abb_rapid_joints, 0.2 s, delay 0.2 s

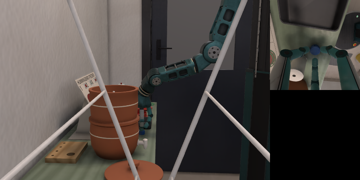R joints 21 12 62 -25 -39 -141, 452 -173 39, 0 0 -100, -71 71 0, 35, tips 0 -27 152, 22 13 153, -22 13 153. Torso joints 831. Base. Camera 857 1001 418, -30 -94 -17, -95 31 -1
MoveAbsJ [20.8,11.8,61.6,-25.1,-38.8,-141.1], vmax, fine, tool0;
g_MoveTo 35.4;
Set_thumb [0.0,-26.6,152.3];
Set_index [22.2,12.8,152.9];
Set_middle [-22.3,12.9,152.6];
Set_torso [831.2];
Set_base [0.0,0.0,0.0];

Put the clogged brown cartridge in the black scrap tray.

MoveAbsJ [17.2,7.7,87.0,-19.6,-59.2,-149.1], vmax, fine, tool0;
g_MoveTo 55.2;
Set_thumb [0.0,-36.2,152.3];
Set_index [31.0,18.1,152.9];
Set_middle [-31.2,18.2,152.6];
